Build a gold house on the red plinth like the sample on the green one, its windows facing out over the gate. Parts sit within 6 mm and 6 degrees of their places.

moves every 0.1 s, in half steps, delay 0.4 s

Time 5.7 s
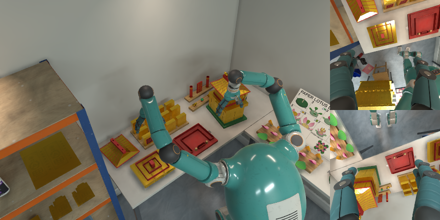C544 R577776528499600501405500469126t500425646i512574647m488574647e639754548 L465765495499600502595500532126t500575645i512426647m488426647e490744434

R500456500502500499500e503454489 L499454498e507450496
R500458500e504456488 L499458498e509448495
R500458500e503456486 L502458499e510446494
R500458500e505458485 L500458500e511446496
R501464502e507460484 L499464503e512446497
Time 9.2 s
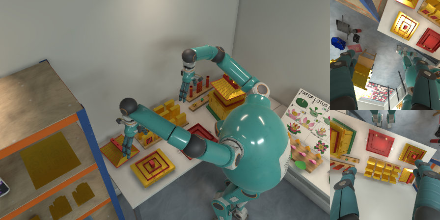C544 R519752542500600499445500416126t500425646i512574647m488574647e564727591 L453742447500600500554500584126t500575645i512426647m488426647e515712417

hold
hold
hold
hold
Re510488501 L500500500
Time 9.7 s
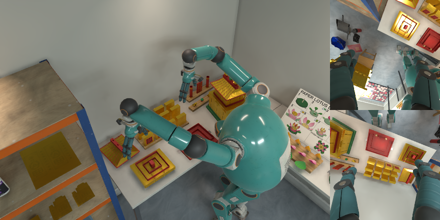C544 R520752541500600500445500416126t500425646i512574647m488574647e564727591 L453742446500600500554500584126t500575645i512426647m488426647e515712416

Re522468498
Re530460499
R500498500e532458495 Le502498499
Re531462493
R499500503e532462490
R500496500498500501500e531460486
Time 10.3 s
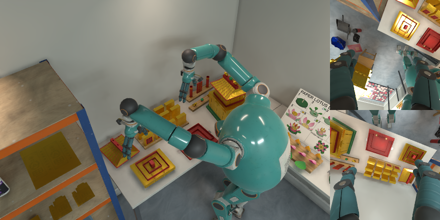C544 R520752541500600500445500416126t500425646i512574647m488574647e566724591 L453742446500600500554500584126t500575645i512426647m488426647e515712416

R500498500e523474491
hold
hold
hold
R498514513500494500500t500506500i500494500m500494500
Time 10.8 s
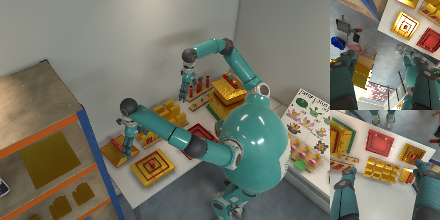C544 R520752541500600499446500416126t500425646i512574647m488574647e575713589 L453742446500600500554500584126t500575645i512426647m488426647e515712416

R493530527500488500500t500512500i500488500m500488500
R486548543500480500500t500511500i500489500m500489500
R483562554500472500500t500509499i500490499m500490499
R481570562500466500500t500507500i500489500m500489500
R482574567500464500500t500506500i500489500m500489500e506544545
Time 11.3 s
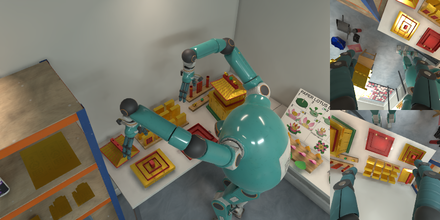C544 R519754543500600499448499414124t500428646i512570647m488570647e576712589 L453742446500600500554500584126t500575645i512426647m488426647e515712416

R482574567500466500500t500506500i500488500m500488500
R481574565500466500500t500506500i500489500m500489500
R482576567500466500500t500507500i500489500m500489500
R482574567500466500500t500508500i500488500m500488500
R482574567500466500500t500509500i500488500m500488500e504542526
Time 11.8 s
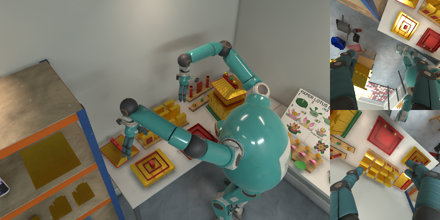C544 R515772559500600499475499403093t500442646i512552647m488552647e575723600 L453742446500600500554500584126t500575645i512426647m488426647e515712416

R481574565501466502500t500509500i500488500m500488500
R481574565501466502500t500509500i500495500m500495500
R482576567500464500500t500509500i500495500m500495500
R482574567500464500500t500511500
R481574565500466500500t500502499i500497499m500497499e497540511
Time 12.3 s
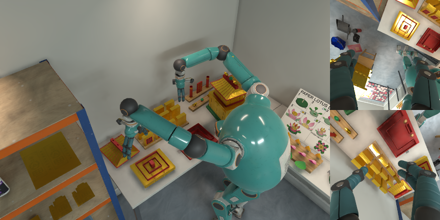C544 R509793577501600499507498400065t500454646i512535647m488535647e576737610 L453742447500600500554500584126t500575645i512426647m488426647e515712416

R481574562501466502500t500513497i500488497m500488497e495538508
R481574562501466502500t500503500i500499500m500499500e494542506
R485576553500472500500t500513498i500493499m500493499
R490576538500480500500t500500501i500505501m500505501
R493560520501490502500
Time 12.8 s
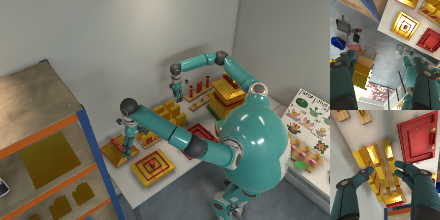C544 R504814596501600498539498408046t500465645i512529646m488529646e576750615 L453742447500600500554500584126t500575645i512426647m488426647e515712416

R498542508501496502500
R498522501
hold
R500500500
hold
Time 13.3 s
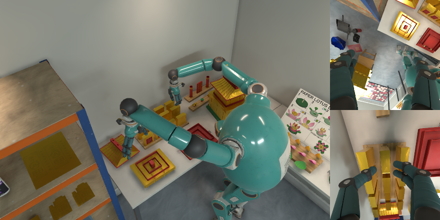C544 R501833606501600498556498417038t500472645i512527646m488527646e574762615 L453742447500600500554500584126t500575645i512426647m488426647e515712416

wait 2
R500514496
R498528492500498500500
R499540494t500504500i500498500m500498500
R498542497t500500501i500501500m500501500
R501538497t500503500i500498500m500498500e492512495
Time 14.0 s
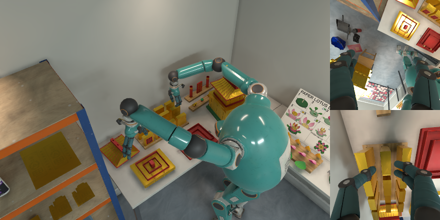C544 R501835606501600499557498418040t500471645i512528646m488528646e574763616 L453742446500600500554500584126t500575645i512426647m488426647e515712416

R500528500t500504500i500497500m500497500e495508496
R500514500t500506499i500491500m500491500
Rt500505500i500496500m500496500
R500502500t500505500i500496500m500496500
Rt500501500i500500501m500500501
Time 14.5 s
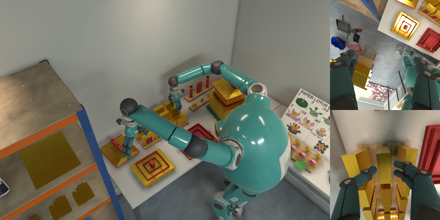C544 R501846605501600498557498418037t500473646i512527646m488527646e572768615 L453742446500600500554500584126t500575645i512426647m488426647e515712416

R500500500t500503498i500497499m500497499
R500496500t500506497i500494498m500494498
R500480500t500508498i500493498m500493498
R500458500t500507498
R502432499t500507498
R503412498t500508498
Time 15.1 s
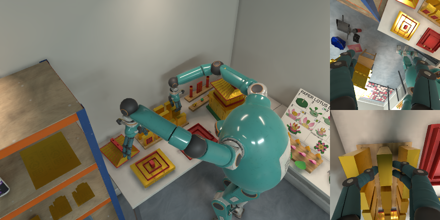C544 R501847605501600498557498418027t500478645i512522647m488522647e572769615 L453742446500600500554500584126t500575645i512426647m488426647e516712416

R511406491499504498500e514446503
R524410486499512498500
R543428474499520498500
R557448466500526500500
R561476466500526500500
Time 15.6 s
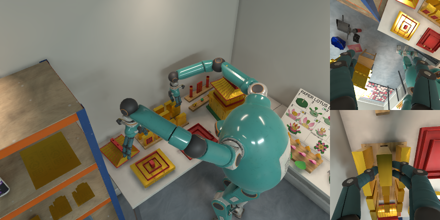C544 R501833605500600499557499418025t500479645i512521646m488521646e574762615 L453742446500600500554500584126t500575645i512426647m488426647e516712416

R556494469499524498500
R545506473499522498500
R537508476499520498500e523490507
R541512471499522498500
R546514461500526500500
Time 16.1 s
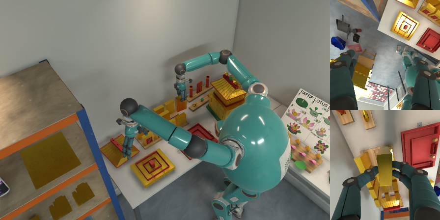C544 R513815598500600499541499409025t500479645i512521646m488521646e585751620 L453742446500600500554500584126t500575645i512426647m488426647e515712416

R545518455500532500500
R538518450500536500500
R525518443499536498500
R512518442499534498500
R499518440500536500500e463496485
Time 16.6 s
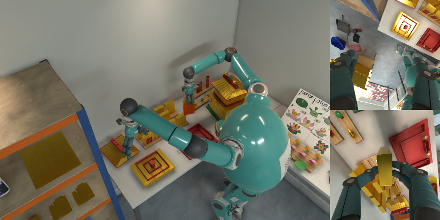C544 R525818589500600499520499402025t500479645i512521646m488521646e592749622 L453742446500600500554500584126t500575645i512426647m488426647e515712416

R488518437500536500500
R481518437500536500500
R478516436500536500500
R477518434500536500500
R474518434501536502500
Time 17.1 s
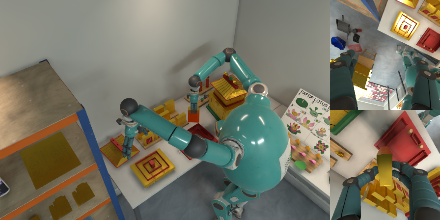C544 R531823574500600499486499401025t500479645i512521646m488521646e588749621 L453742447500600500554500584126t500575645i512426647m488426647e515712416

R475518435499534503500e445502458
R477518434498534501500
R477518434500536500500
R475518435501536502500
R478516439499534503500
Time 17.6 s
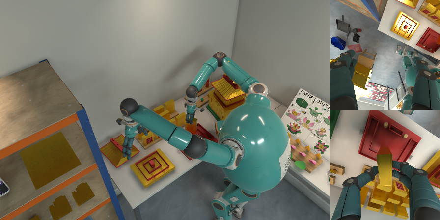C544 R525828555500600499454499411025t500479645i512521646m488521646e572751612 L453742446500600500554500584126t500575645i512426647m488426647e515712416

R481514444498532501500
R483512456500524500500
R489508469500516500500
R496504486
R498500497
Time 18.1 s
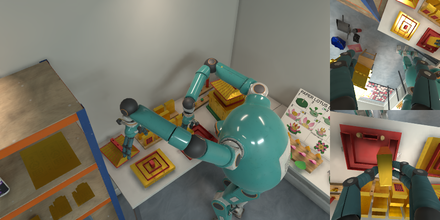C544 R519833537499600498427498431025t500479645i512521646m488521646e558753600 L453742446500600500554500584126t500575645i512426647m488426647e515712416

R500500500
hold
R500502500
R500508500498502501500
R501516502
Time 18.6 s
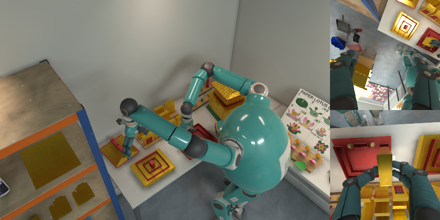C544 R517834530499600498419498442025t500479645i512521646m488521646e553755594 L453742447500600500554500584126t500575645i512426647m488426647e515712416

R501522502
R500524500
R501526497e496508493
R502526496
R502522496
R502518499
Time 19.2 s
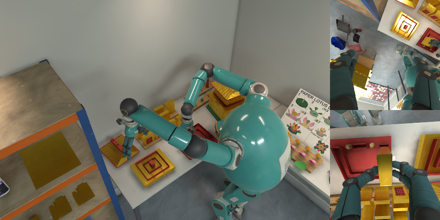C544 R517837530498600497418497442025t500479645i512521646m488521646e553757594 L453742446500600500554500584126t500575645i512426647m488426647e515712416

R500508500
hold
hold
hold
R500500500
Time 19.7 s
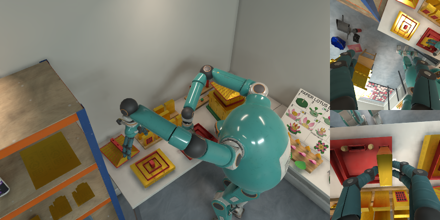C544 R517844529498600497418497442025t500479645i512521646m488521646e552760593 L453742446500600500554500584126t500575645i512426647m488426647e516712416

hold
hold
hold
R500500500
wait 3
Rt500505499i500495499m500495499
Rt500501500i500499500m500499500
Rt500499500i500501500m500501500
Rt500498500i500503500m500502500
Rt500497500i500504500m500504500
Rt500496500i500504500m500505500
Rt500496500m500503500
hold
Rt500498500m500501500
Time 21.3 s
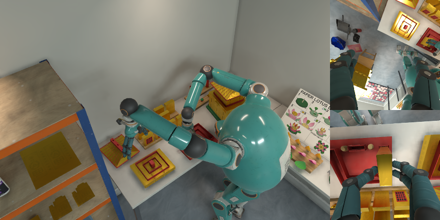C544 R517843529498600497418497442029t500477646i512523646m488523647e552760593 L453742446500600500554500584126t500575645i512426647m488426647e516712416

hold
R500496500
R500478500
R498460504500496500500
R492450514500490500500
R485452525500482500500
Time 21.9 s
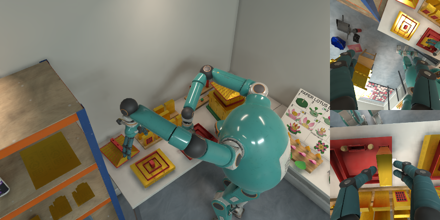C544 R517843529498600497418497442037t500472646i512526647m488527647e552760593 L453742446500600500554500584126t500575645i512426647m488426647e516712416

R479472538502472499500
R474492546502466499500t500498500i500502500m500502500
R471500550500464500500
R470504551500464500500m500501500e513504518
R472506551500464500500
